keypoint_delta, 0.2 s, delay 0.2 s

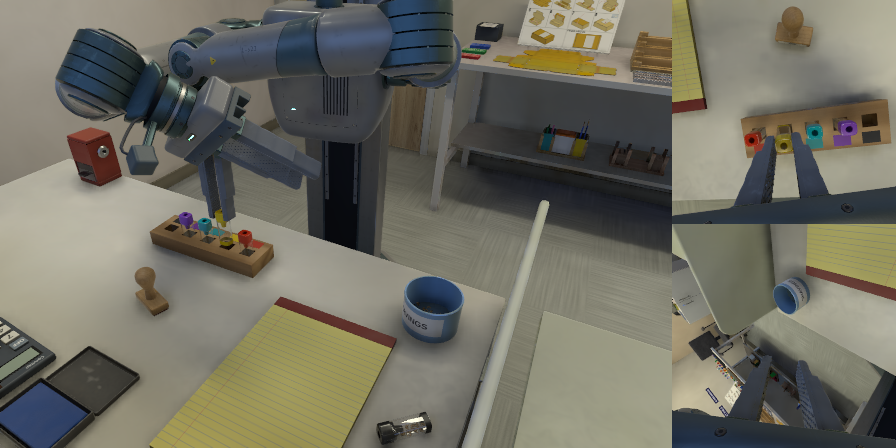R -45 275 549, 78 58 24, -60 61 51, 34. L -206 429 700, 4 99 -12, -90 9 43, 21. Base. Camera 531, 0 54 84, 100 -1 0

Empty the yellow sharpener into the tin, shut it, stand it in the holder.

R500500500 L498507499521498493484502512 B500500500
